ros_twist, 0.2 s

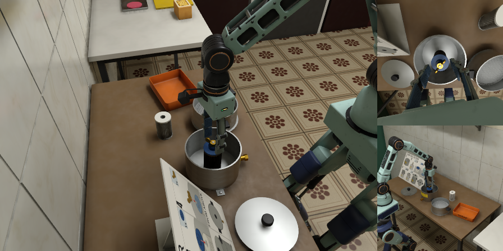R 482 -103 140, 0 0 -100, 12 -99 0, 62. Camera 701 436 761, -19 -69 -70, -96 29 -3

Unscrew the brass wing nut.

twist: {linear: {x: -0.002, y: 0.001, z: -0.001}, angular: {x: 0.00, y: 0.00, z: -2.25}}
gripper: {position: 0.062}
